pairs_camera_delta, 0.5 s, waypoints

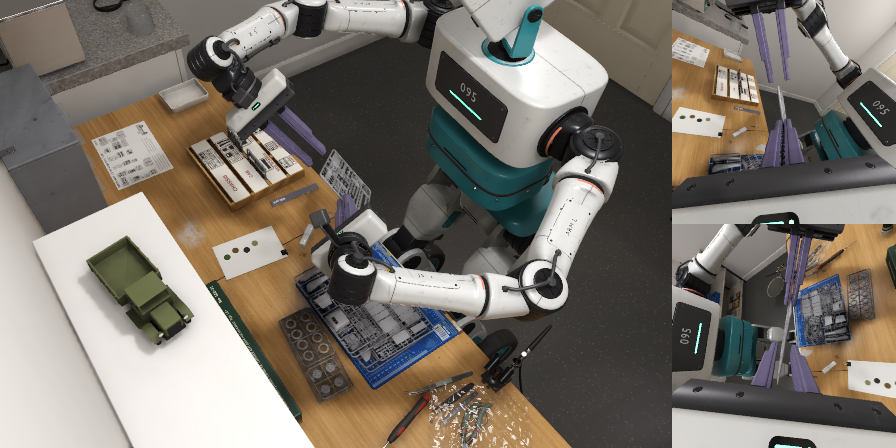R -44 -136 1129, 66 56 50, -74 60 30, 24. L 18 -38 1094, -2 -47 88, 74 -60 -30, 3. Base. Camera 1127, 2 -61 -79

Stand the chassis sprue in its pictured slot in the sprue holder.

R: position x=+22 y=+26 z=+3 rotation rx=+0.0 ry=-0.1 rz=+0.0 | L: position x=+0 y=+0 z=+0 rotation rx=-0.1 ry=+0.0 rz=-0.1 grip=-3
